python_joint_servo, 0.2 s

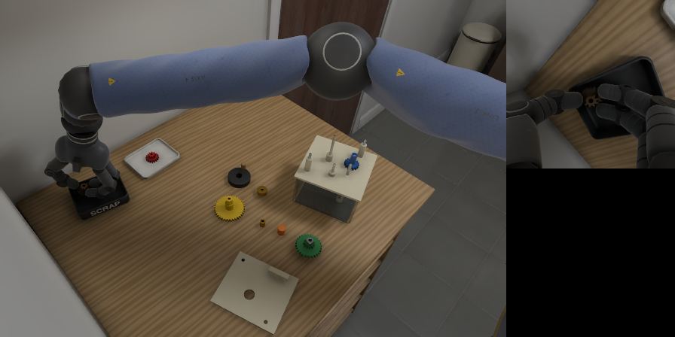R joints 103 -14 -128 38 -53 34 -64, 1055 230 27, 21 18 -96, -74 -61 -28, 19, tips 0 -22 159, 15 19 160, -15 19 160. Torso joints 592. Base. Camera 386 428 754, 41 -53 -74, -77 -63 3
arm.servo_j([1.789, -0.242, -2.241, 0.665, -0.929, 0.588, -1.117])
arm.gripper.move(0.019)
arm.move_thumb(0.000, -0.022, 0.159)
arm.move_index(0.015, 0.019, 0.160)
arm.move_middle(-0.015, 0.019, 0.160)
torso.move(0.592)
base.move(0.000, 0.000, 0.000)

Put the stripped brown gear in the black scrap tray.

arm.servo_j([1.778, -0.243, -2.229, 0.657, -0.940, 0.575, -1.130])
arm.gripper.move(0.004)
arm.move_thumb(0.000, -0.017, 0.156)
arm.move_index(0.015, 0.015, 0.159)
arm.move_middle(-0.015, 0.015, 0.158)
